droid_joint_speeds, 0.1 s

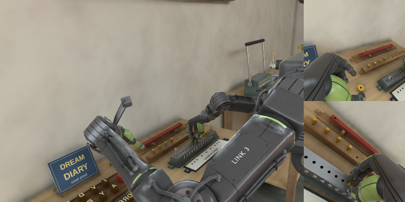R joints 46 23 -64 113 16 -94 66, 467 -43 54, 5 0 -100, 100 1 5, 4, tips 15 37 124, 24 57 126, 6 55 126, -10 43 56, -22 42 51. L joints 23 63 -11 94 107 -67 8, 469 304 183, -16 -69 -70, -97 23 0, 24, tips 15 -19 124, 15 -75 125, 6 -43 75, -10 -40 66, -21 -39 60. Torso joints 430. Base. Camera -66 756 538, 67 -68 -29, -73 -68 -8

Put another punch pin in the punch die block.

[0.00, 0.00, 0.00, 0.00, 0.00, 0.00, 0.00, 0.94, -0.001, -0.026, 0.002, 0.001, 0.023, 0.002, 0.000, 0.022, 0.003, 0.000, 0.000, 0.000, 0.000, 0.000, 0.000, 0.00, 0.00, 0.00, 0.00, 0.00, 0.00, 0.00, 0.74, 0.000, 0.000, 0.000, 0.000, 0.000, 0.000, 0.000, 0.000, 0.000, 0.000, 0.000, 0.000, 0.000, 0.000, 0.000, 0.000, 0.000, 0.000, 0.00]
